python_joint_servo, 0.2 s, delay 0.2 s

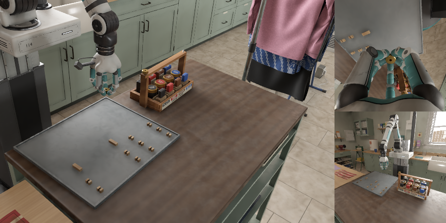R joints -2 21 123 0 37 -102, 494 19 1052, 0 0 -100, -25 97 0, 20, tips 0 -17 146, 17 -5 147, 11 16 146, -10 15 146, -16 -5 146. Torso joints 822. Base. Camera 1215 -725 1683, -43 70 -57, 82 57 9
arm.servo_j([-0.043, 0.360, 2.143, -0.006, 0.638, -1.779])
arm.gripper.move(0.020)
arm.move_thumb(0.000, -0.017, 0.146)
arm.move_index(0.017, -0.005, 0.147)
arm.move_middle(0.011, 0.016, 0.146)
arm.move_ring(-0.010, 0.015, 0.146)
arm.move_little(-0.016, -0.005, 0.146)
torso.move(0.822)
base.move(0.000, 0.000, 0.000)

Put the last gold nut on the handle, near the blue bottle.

arm.servo_j([-0.307, 0.357, 2.052, 0.003, 0.735, -1.977])
arm.gripper.move(0.006)
arm.move_thumb(0.000, -0.006, 0.141)
arm.move_index(0.001, -0.001, 0.138)
arm.move_middle(0.003, 0.003, 0.138)
arm.move_ring(-0.001, 0.002, 0.138)
arm.move_little(-0.002, -0.001, 0.138)
